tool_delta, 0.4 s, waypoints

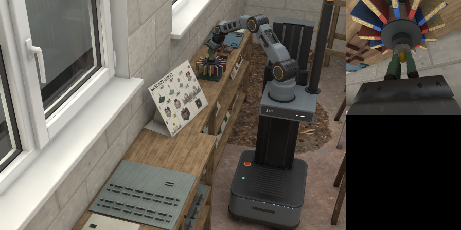R 256 1264 2816, -29 92 25, -66 0 -75, 17. Base. Camera 1437, 0 53 85, 100 0 0

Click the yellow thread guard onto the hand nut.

R498501498500501500483 B500500500
